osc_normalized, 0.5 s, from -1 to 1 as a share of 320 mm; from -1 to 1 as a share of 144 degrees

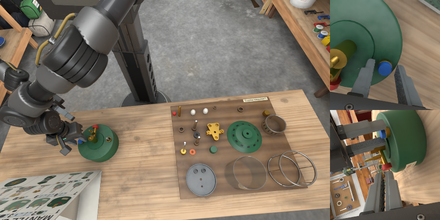R 452 -83 121, 35 89 -31, -11 -28 -95, 4. L 538 -21 92, -1 0 -100, 50 -87 0, 32. Base. Camera 651 413 735, -43 -13 -89, -17 98 -6

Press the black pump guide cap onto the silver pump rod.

[0.041, 0.109, -0.023, 0.000, 0.000, 0.000, 0.87, -0.007, 0.028, 0.172, 0.000, 0.000, 0.000, 0.41, 0.000, 0.000, 0.000]
